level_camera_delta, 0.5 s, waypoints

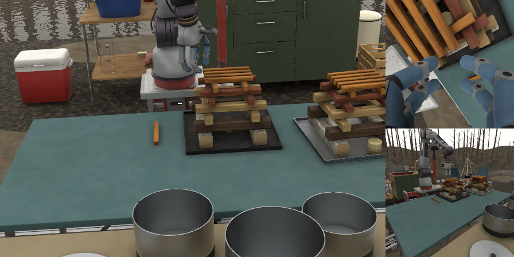R -11 572 1614, 13 96 24, -46 27 -85, 28, tips 18 -22 146, 18 22 146, -18 22 146, -18 -23 147. Base. Camera 820, -2 44 90, 100 4 0

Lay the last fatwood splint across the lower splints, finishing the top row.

R402579510488563512501t500500500i500500500m500500500r500500500 B500500500
